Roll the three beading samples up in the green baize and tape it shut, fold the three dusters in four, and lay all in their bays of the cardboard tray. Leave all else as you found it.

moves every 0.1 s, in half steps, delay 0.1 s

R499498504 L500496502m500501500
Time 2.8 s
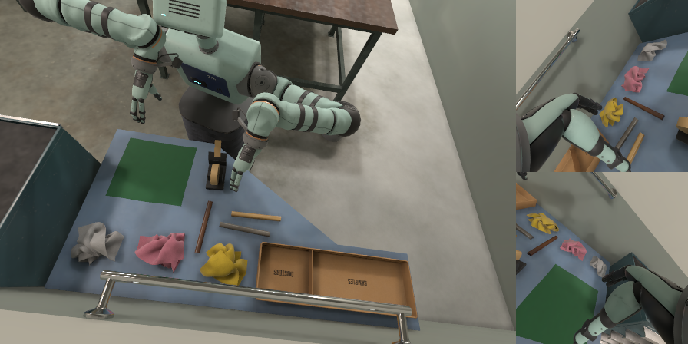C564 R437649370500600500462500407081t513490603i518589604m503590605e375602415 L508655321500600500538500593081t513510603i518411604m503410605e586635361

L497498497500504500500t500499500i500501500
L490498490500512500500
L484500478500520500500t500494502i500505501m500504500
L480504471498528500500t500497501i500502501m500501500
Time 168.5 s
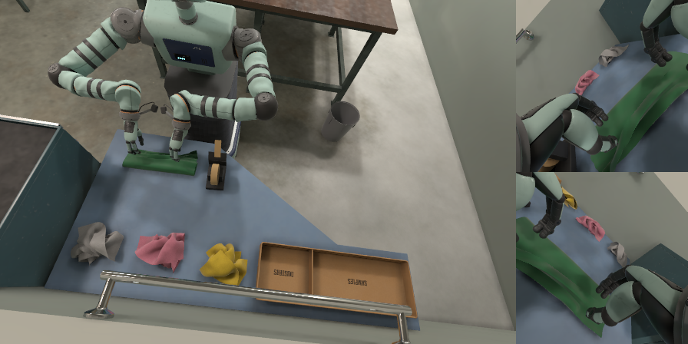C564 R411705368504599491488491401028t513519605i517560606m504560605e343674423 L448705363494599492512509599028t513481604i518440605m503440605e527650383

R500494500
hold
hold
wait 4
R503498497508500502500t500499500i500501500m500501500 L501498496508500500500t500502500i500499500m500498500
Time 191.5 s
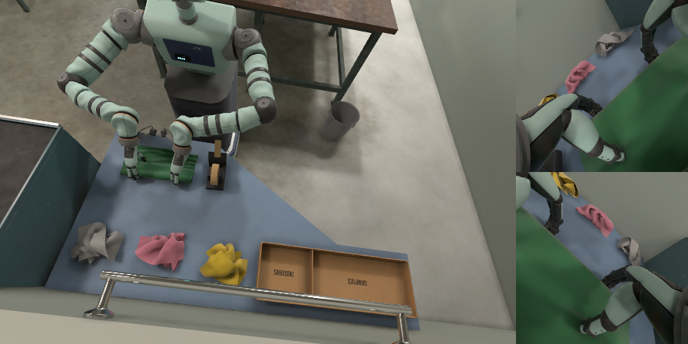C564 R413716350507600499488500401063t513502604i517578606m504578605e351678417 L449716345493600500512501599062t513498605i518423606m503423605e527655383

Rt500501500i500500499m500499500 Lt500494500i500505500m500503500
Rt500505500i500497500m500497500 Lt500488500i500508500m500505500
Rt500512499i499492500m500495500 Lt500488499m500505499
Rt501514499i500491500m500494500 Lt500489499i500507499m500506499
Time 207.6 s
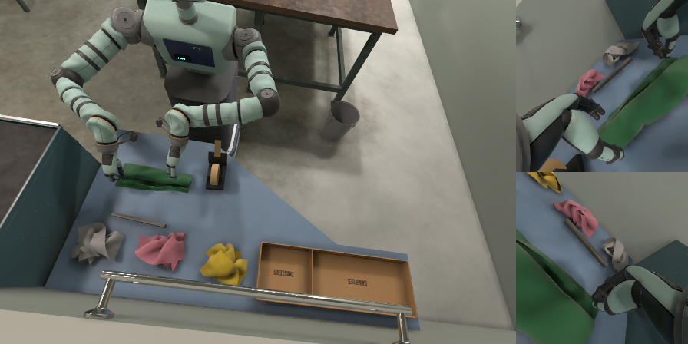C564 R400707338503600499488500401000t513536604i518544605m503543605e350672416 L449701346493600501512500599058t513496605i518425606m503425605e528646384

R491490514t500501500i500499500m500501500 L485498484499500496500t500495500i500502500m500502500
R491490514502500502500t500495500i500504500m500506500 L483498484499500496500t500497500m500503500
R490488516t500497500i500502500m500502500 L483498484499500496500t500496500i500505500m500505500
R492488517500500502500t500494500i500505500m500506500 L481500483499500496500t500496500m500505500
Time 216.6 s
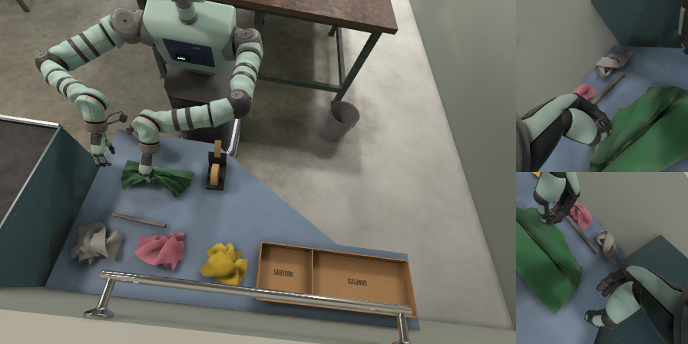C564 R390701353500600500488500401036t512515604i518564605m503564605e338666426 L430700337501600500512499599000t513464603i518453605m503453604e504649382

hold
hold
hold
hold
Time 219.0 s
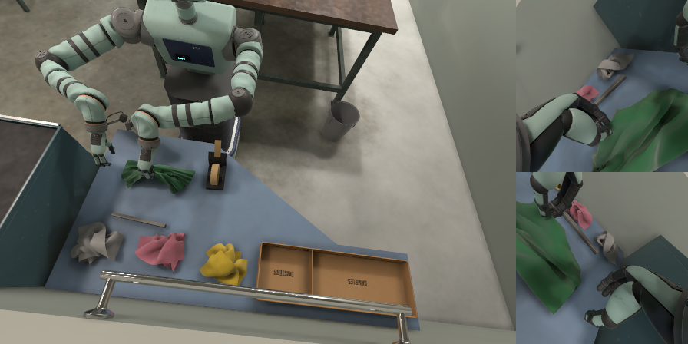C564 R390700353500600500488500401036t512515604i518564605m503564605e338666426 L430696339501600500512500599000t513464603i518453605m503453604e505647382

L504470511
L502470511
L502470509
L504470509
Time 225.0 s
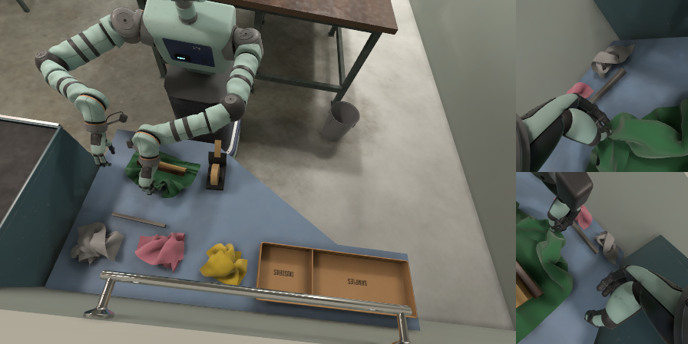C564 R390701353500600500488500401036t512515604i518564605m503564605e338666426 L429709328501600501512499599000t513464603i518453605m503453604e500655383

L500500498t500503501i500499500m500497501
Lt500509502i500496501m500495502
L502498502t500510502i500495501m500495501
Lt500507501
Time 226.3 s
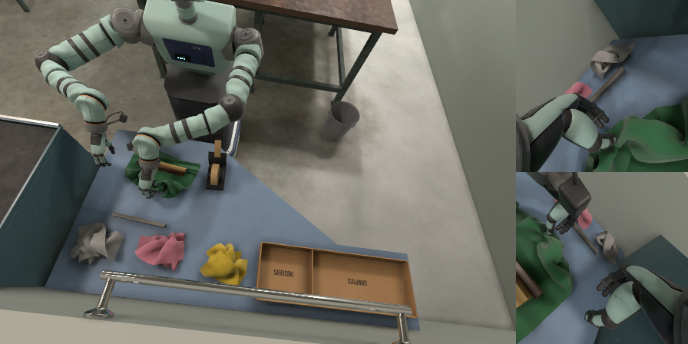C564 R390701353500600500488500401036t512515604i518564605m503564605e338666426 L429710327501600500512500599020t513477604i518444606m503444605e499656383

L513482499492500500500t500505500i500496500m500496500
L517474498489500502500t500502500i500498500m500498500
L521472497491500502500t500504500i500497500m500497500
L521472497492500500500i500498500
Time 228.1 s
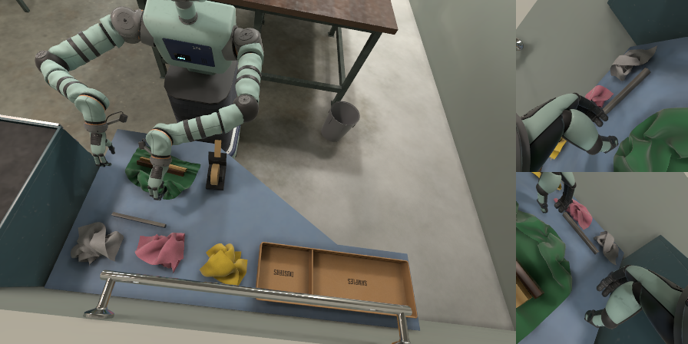C564 R390700353500600500488500401036t512515604i518564605m503564605e338666426 L439704322499599483512517598027t513480604i518441606m503441605e511653382

L508524493491500502500t500497499i500503499
L505522497494500501500t500501500i500500501
L504522501t500498500i500502500
L504520501498500500500t500493499i500505499m500502499
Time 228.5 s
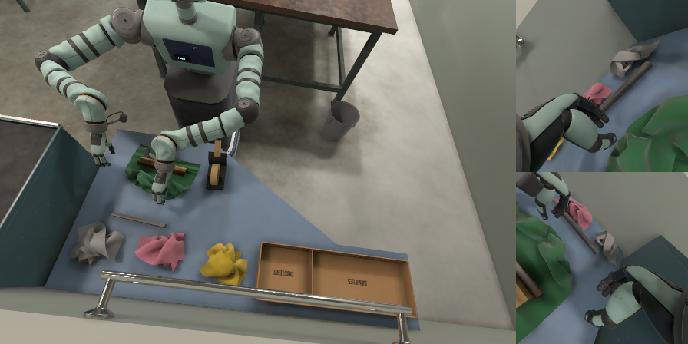C564 R390700353500600500488500401036t512515604i518564605m503564605e338666426 L440710320498597478512522597019t513476604i518445605m503444605e511657382

L502518500t500501501i500499500m500501500
L502514500498500502500i500498500
L502506500
L503500503t500502500
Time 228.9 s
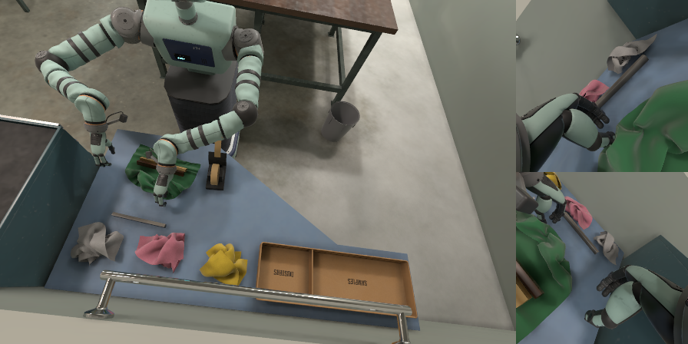C564 R390701353500600500488500401036t512515604i518564605m503564605e338666426 L440715319498597477512524596017t513475604i518445605m503445605e511660382

hold
L502500502
Lt499503500
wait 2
Lt500504501
hold
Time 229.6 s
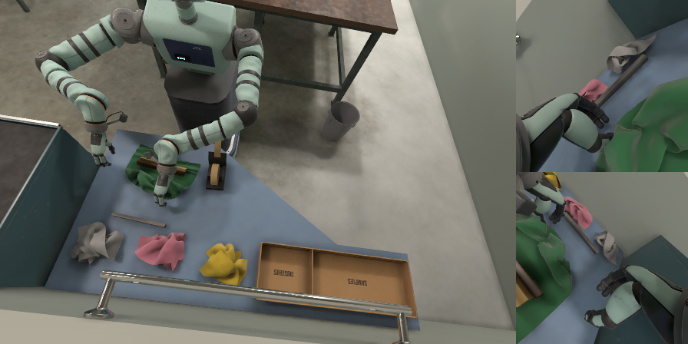C564 R390701353500600500488500401036t512515604i518564605m503564605e338666426 L440715319497597476512524596018t513475604i518445605m503445605e511660382

L504500501
L513500495t500505501
L523500487t499505501
L529500482
L529502482
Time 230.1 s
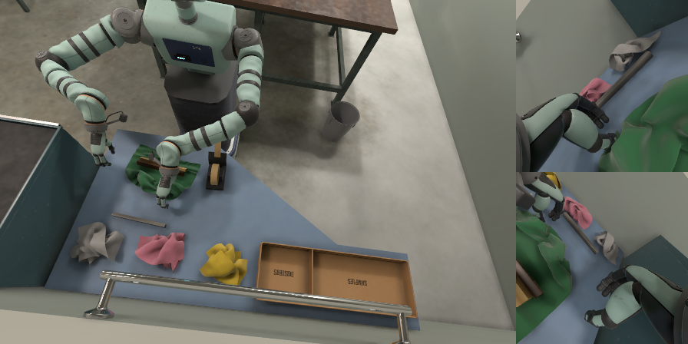C564 R390700353500600500488500401036t512515604i518564605m503564605e338666426 L443715317497597476512524596020t514477604i518445605m503445605e513660382

L527502481t498503501
L527500479
L527500479
L525502479t497502500
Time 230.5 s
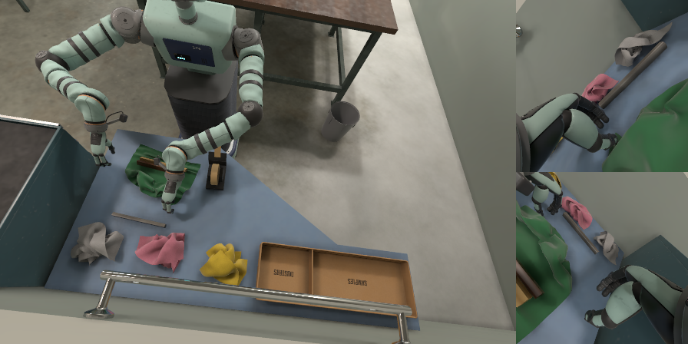C564 R390700353500600500488500401036t512515604i518564605m503564605e338666426 L448715313497597477512524596021t513478605i518445605m503445605e515660382

L524502477
L526502477t498501500
L526500477t498501500
L524500477
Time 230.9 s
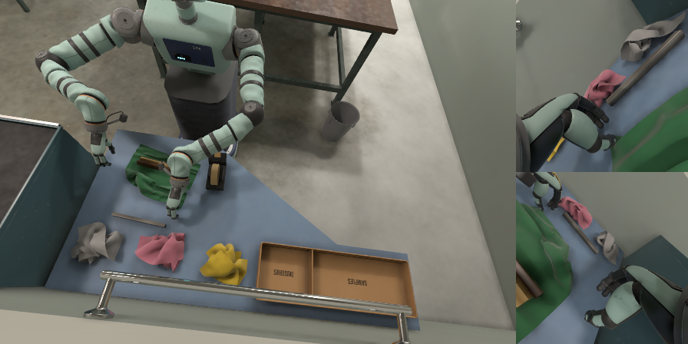C564 R390700353500600500488500401036t512515604i518564605m503564605e338666426 L453715308497597477512524596021t512478605i518445605m503445605e517660382

L522500476
L519500480t499500500
L513500489
Lt500500501
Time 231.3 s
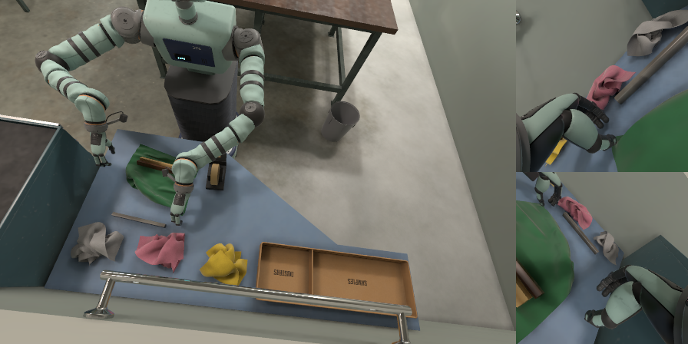C564 R390700353500600500488500401036t512515604i518564605m503564605e338666426 L456715303497597477512523596021t512478605i518445605m503445605e517661382

L504500501
hold
R502498498t500501500i499499500 Lt501500500
R514498485496500501500m500498500
R525500471491500502500t500503500i500497500 Lt501501499
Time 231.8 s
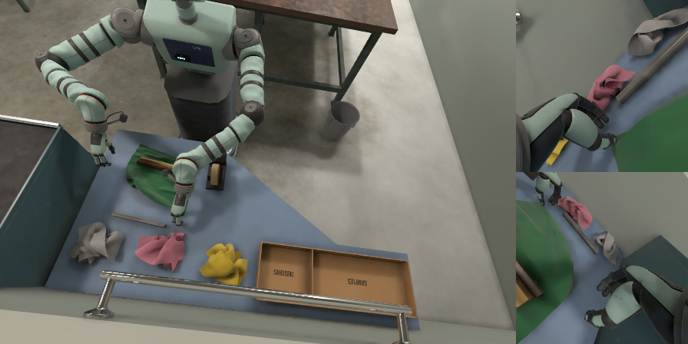C564 R390700353500600500488500401036t512516604i518564605m503564605e338666426 L457715302497597476512524596020t512477605i518445605m503445605e517661382

R536504459487500501500i500498500m500499500
R542506450485500503500t501507499i500496499m500499500
R546508451483500502500t500503500i500496500m500495500
R547510453483500502500t500502500i500497500m500499500
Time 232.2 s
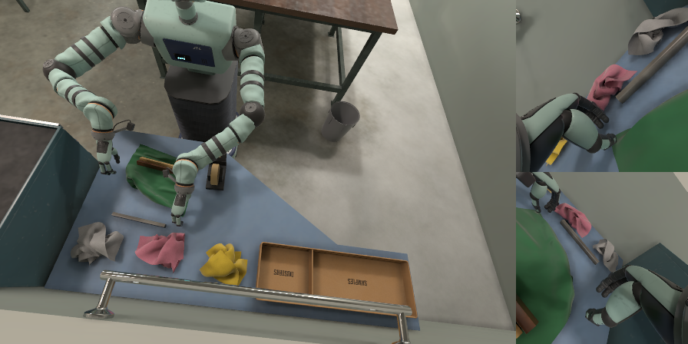C564 R397702343499600492488492401030t513519604i518561605m503562605e345670420 L457715302497597476512524596020t513477604i518445605m503445605e517661382

R547512455485500501500i500499500m500499500
R548514459487500501500t500499500
R542516466487500501500t500504500i500497500m500498500
R534518475487500501500t500501500i500499500
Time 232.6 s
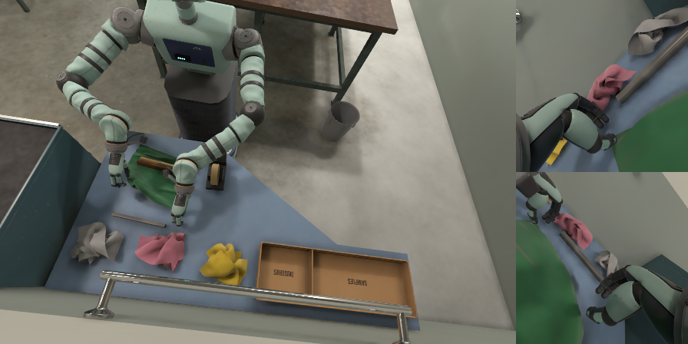C564 R407705332497598482488482402026t513521604i518558605m503560605e355675413 L457715302497597476512524596020t513477604i518445605m503445605e517661382

R521520486492500500500t500502500m500499500
R509520496t500506498i500496499m500497499 Lt500500501
R500520498t500499500i500501500m501500500
R500520500t500504500i500498500m500499500
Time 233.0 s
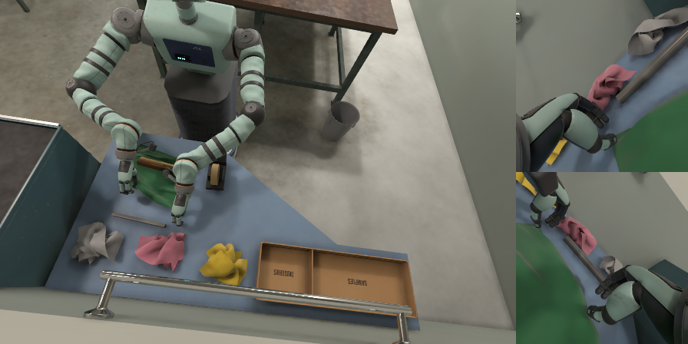C564 R412710328497597477488477404020t513524604i518556605m503558605e360678411 L457715302497597476512524596020t513477604i518445605m503445605e517661382

R502518500t501507499i500495499m500498500
R502512500t501511497i500492498m500496499
R500504502t500498500i500501500m500500501
Rt499492502i500505502m500500501
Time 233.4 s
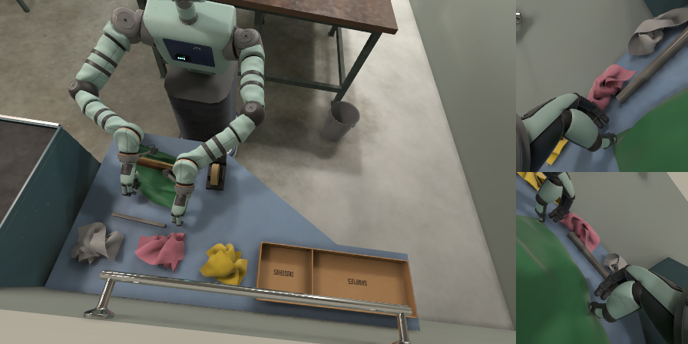C564 R412714328497597477488476404010t514531603i518551604m503556605e361680412 L457715302497597476512524596019t513477605i518445605m503445605e517661382

Lt500501500
hold
hold
hold
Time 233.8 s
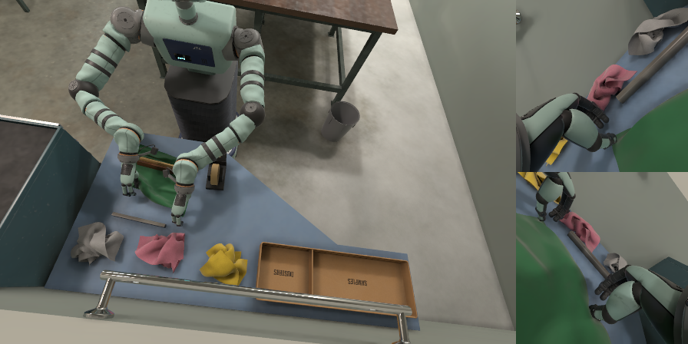C564 R412715328497597476488476404020t513523605i518556606m504556606e361681412 L457715302497597476512524596019t513477605i518445605m503445605e517661382

hold
R502498502
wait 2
R495500497
R483500492
R475498490
R474498490
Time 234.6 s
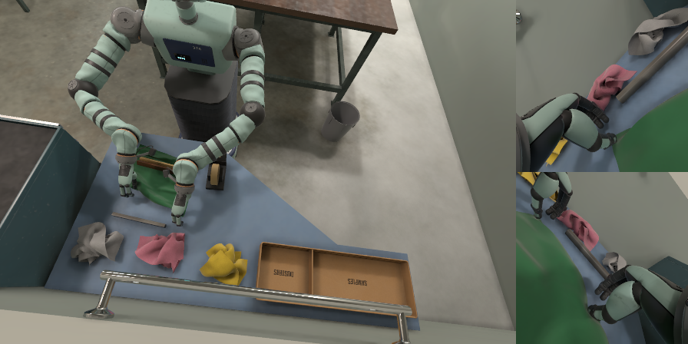C564 R410715327497597477488476404019t513524605i518556606m504556606e360680412 L457715302497597476512524596019t513477605i518445605m503445605e517661382

R474500488
R476500488 Lt499502499
R476500488t499498500
R474500488 Lt499502500
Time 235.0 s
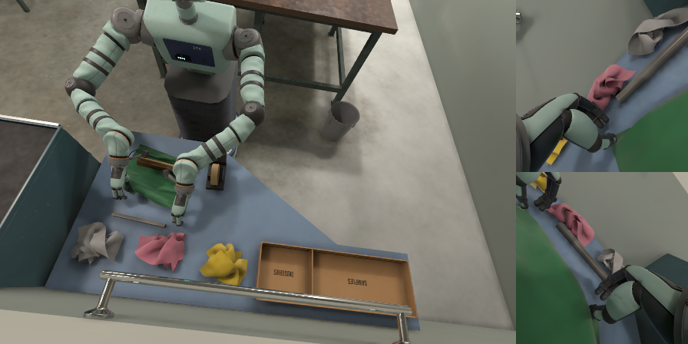C564 R404715324497597477488477404019t513524604i518556606m504556606e358679413 L457715302497597476512524596019t513477604i518445605m503445605e517661382

R474500490
R474500490
R475502490
R475502490
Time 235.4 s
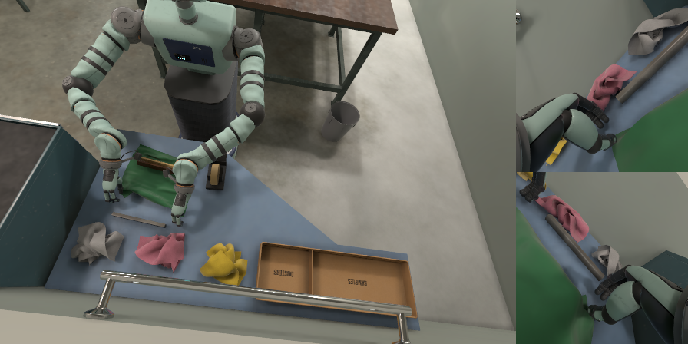C564 R398715321497597477488476404019t513524604i518556606m504556606e356678413 L457715302497597476512524596020t513477604i518445605m503445605e517661382

R474502490t498497500
R474502490
R481502494
Rt498497501 Lt500502501
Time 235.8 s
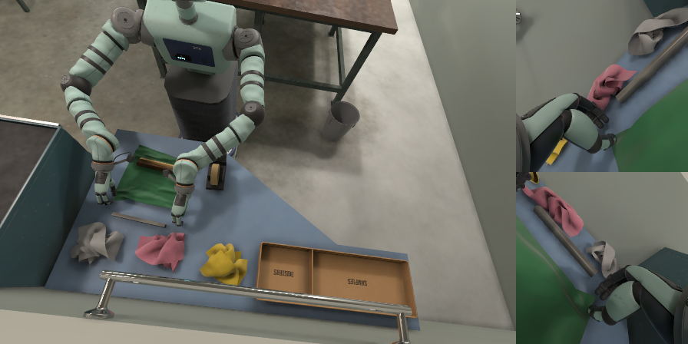C564 R393715319498597477488477404020t513523604i518556606m504556606e355677414 L457715302497597476512524596020t513477604i518445605m503445605e517661382

R498500500
hold
R500502502
Li500499500m500499500
R500494502t498496501i500501500m500501500 L502494502
R500482500t497497501i500500499 L502484502t500503501
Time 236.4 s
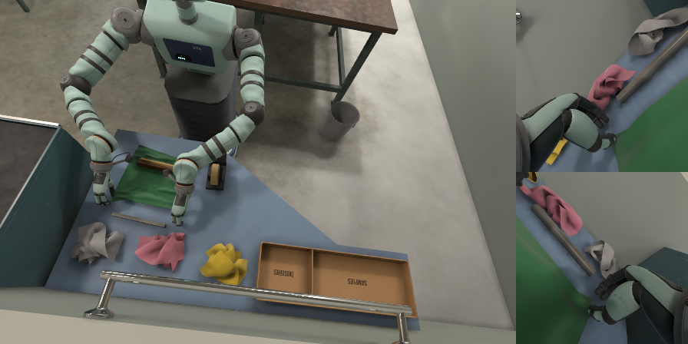C564 R393715319497597477488476404020t513523604i518556606m504556606e355677414 L457715302497597476512524596020t513477604i518444605m503445605e517661382

R509468496500500500500t498495500i500503499m500503499 L503468507502500500500t499504500i500499500m500498500
R520460494502502500500t500501500i500501500m500500499 L507452514506500499500t500500499m501500500
R541460481504504501500t502498499i500504500m500504500 L515446524508500500500t500501499i500498500m500498500
R566466459506506499500t502502499i500501500m500501500 L523444534511500498500t500499500i500499500m500499500
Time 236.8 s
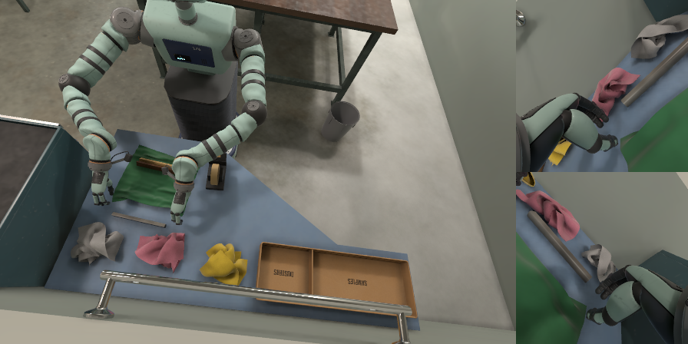C564 R394710317497597477488477403026t511519605i518557605m503557605e356675412 L458709303498598479512522597024t512480605i518443605m503443605e519657382

R581478448506506499500t501497500i500504500m500504501 L528448541513500499500t500502500i500497500m500497500
R583490449506506499500t500499500i500501500m500501500 L527454545513500499500t500501500i500499500m500499500e534464505
R578502452504506499500t500497500i500503500m500503500 L523460546511500498500t500503500i500497500m500497500e529468507
R569512458504506501500 L520464548511500498500t500501500i500499500m500499500e527474508
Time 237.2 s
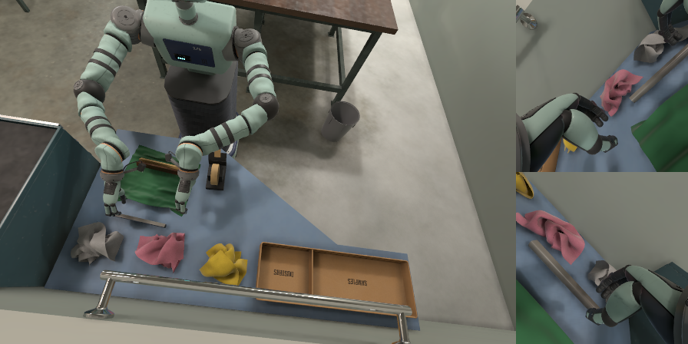C564 R410705306497599483483483403030t512518605i518560605m503560605e377670401 L463698312498599486512514598027t512480604i518441605m503441605e528649383

R549518472502504500500 L514474540511500498500t500502500i500498500m500498500e521480509
R525520491 L508484528508500500500
R506522501 L502490519506500499500
R499526504 L499494512
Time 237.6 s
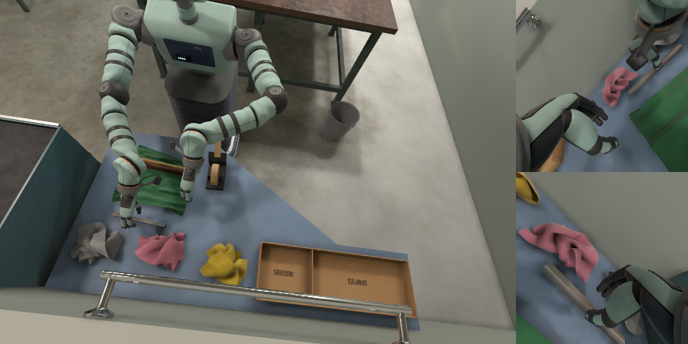C564 R421709299497599486480486403033t512517604i518562605m503562605e398665398 L467693320499600492512508599031t512482604i518439605m503439605e534644385

R499522506 L500496508
R501514506 L501496506
R501506506
hold
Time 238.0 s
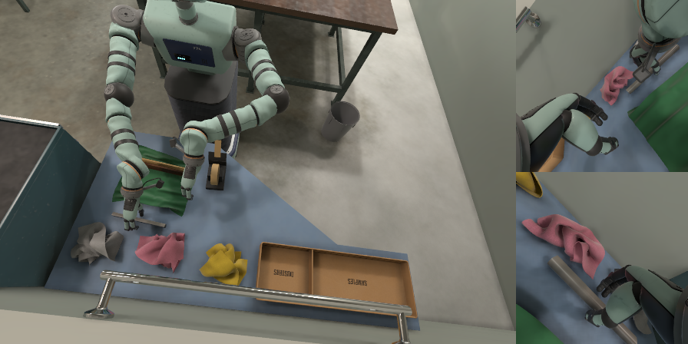C564 R422715299497599486480485403033t512517604i518562605m503562605e401667398 L467693322499600494512506599031t512483604i518439605m503439605e535643386

hold
Rt501499500
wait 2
L495498503
Rt502499501
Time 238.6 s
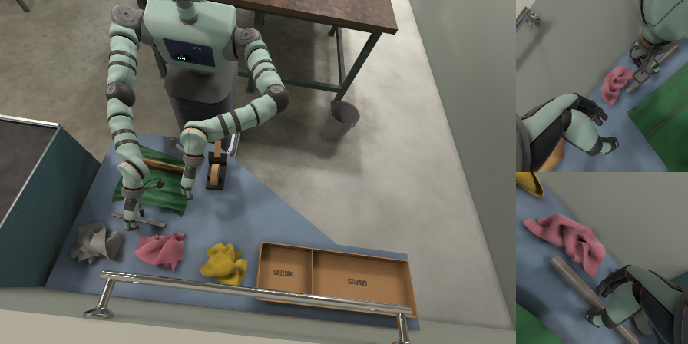C564 R422715299497599486480485403033t512517604i518562605m503562605e402667398 L467693322499600494512506599031t512483604i518439605m503439605e535643386

hold
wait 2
Rt501502500i500497500m500497500
Rt501504499i500498500m500499500
Rt501510498i500495499m500497499
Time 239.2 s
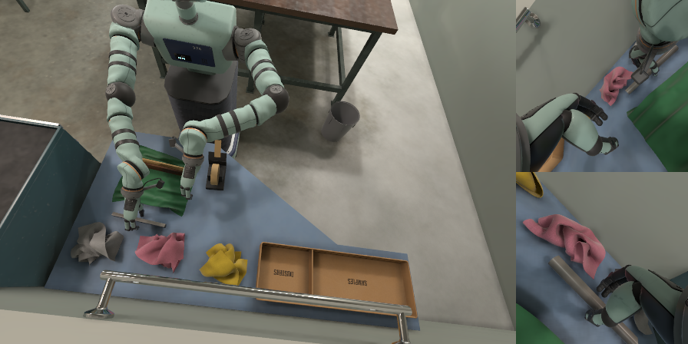C564 R422715299497599486480485403032t512517605i518562605m503562605e402667398 L466693322499600494512506599031t512483604i518439605m503439605e534643385

Rt501516496i500492498m500496499
Rt501511498i500494499
Rt501509498i500494499m500496500
Rt501507498i500495499m500496499
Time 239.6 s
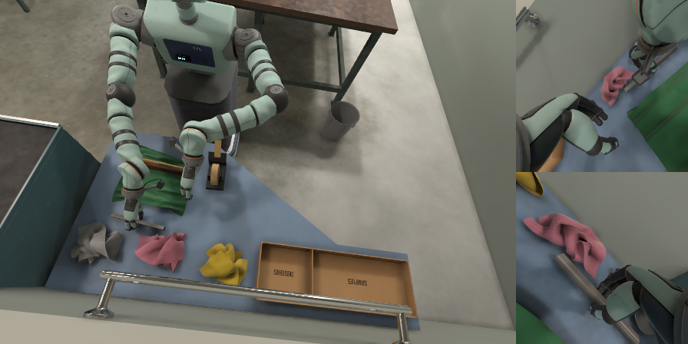C564 R422716298497599486480485403014t513530602i518554604m503558604e402667398 L466693322499600494512506599031t512483604i518439605m503439605e535643385

Rt500507498i500494498m500496499
Rt500507498i499493498m500496499
hold
Rt501508498
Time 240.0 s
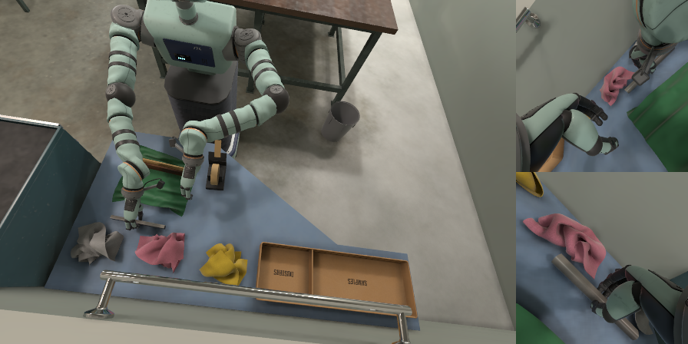C564 R422715299497599486480485403009t513532602i518553604m503554604e402667398 L466693322499600494512506599031t512483604i518439605m503439605e535643385

Ri500493499
Rt501509497
Rt501510497i500492498m500497500
Rm500496500
